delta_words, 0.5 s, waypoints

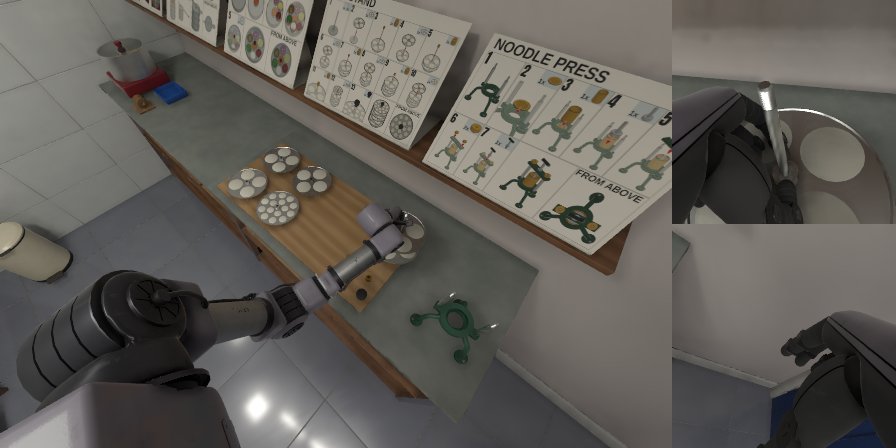R 478 567 -134, 7 99 -11, 89 -1 45, 96, tips 15 -12 123, 26 105 124, 5 106 125, -16 106 122, -40 102 103. L 214 728 448, 43 89 -15, -18 -7 -98, 8, tips 15 -29 108, 22 -59 110, 5 -45 63, -12 -43 56, -28 -40 51. Base. Head 56 57. Camera 850, 0 84 55, 100 0 0

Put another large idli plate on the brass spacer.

R right 0t500500500 L down 48 tipaway 0 close 8t502494498i499507496m500500500r500501500l500500500 B500500500
